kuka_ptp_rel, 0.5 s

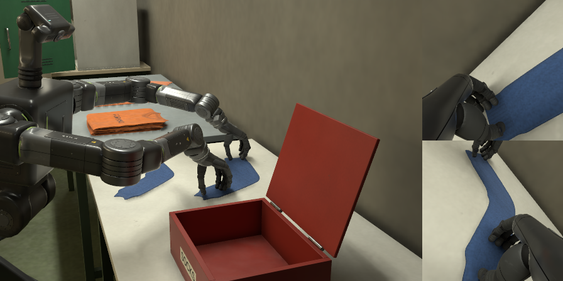R joints 90 10 -91 82 66 -53 29, 543 112 6, 0 0 -100, 65 76 0, 47, tips 15 16 124, 21 78 126, 4 78 125, -12 78 122, -28 81 109. L joints 87 62 -86 87 57 -58 51, 604 414 7, 0 1 -100, -96 -28 -1, 29, tips 15 -25 125, 21 -69 126, 4 -69 126, -12 -70 122, -28 -71 109. Torso joints 204. Base. Camera 706 -1329 620, -11 95 -30, 99 11 -1

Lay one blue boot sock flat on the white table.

R: PTP_REL {A1 -0.58, A2 -0.18, A3 -0.20, A4 -0.44, A5 -0.41, A6 0.41, A7 -0.11}
R: GRIP(46.6)
R: SET_thumb({thumb_x -0.1, thumb_y 1.6, thumb_z 0.0})
R: SET_index({index_x 0.0, index_y -0.9, index_z 0.0})
R: SET_ring({ring_x 0.0, ring_y -1.1, ring_z 0.0})
L: PTP_REL {A1 -0.79, A2 -0.33, A3 -0.10, A4 -0.68, A5 -0.37, A6 0.85, A7 0.14}
L: GRIP(28.2)
L: SET_thumb({thumb_x -0.1, thumb_y -1.6, thumb_z 0.0})
L: SET_index({index_x 0.0, index_y 1.2, index_z -0.5})
L: SET_middle({middle_x 0.0, middle_y 1.3, middle_z -0.3})
L: SET_ring({ring_x 0.0, ring_y 1.6, ring_z 0.0})
